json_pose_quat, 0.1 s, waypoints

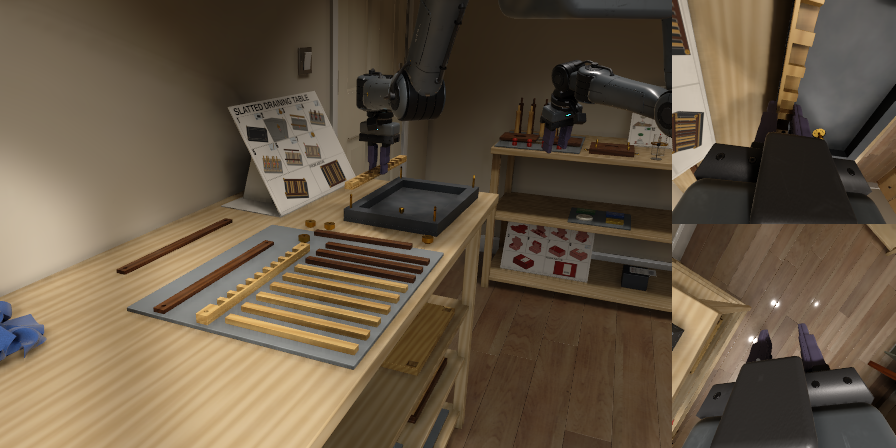R 408 -378 144, 29 -20 -94, -11 -98 18, 40. L 531 112 98, 0 1 -100, -79 -61 0, 21. Base. Camera -812 862 469, 86 -40 -32, -42 -91 0
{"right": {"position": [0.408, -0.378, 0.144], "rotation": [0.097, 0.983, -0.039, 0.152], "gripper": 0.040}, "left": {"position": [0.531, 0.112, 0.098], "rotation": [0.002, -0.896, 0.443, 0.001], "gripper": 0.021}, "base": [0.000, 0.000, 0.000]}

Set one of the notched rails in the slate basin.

{"right": {"position": [0.408, -0.377, 0.143], "rotation": [0.096, 0.983, -0.038, 0.152]}, "left": {"position": [0.530, 0.112, 0.093], "rotation": [0.002, -0.898, 0.440, -0.002], "gripper": 0.000}}
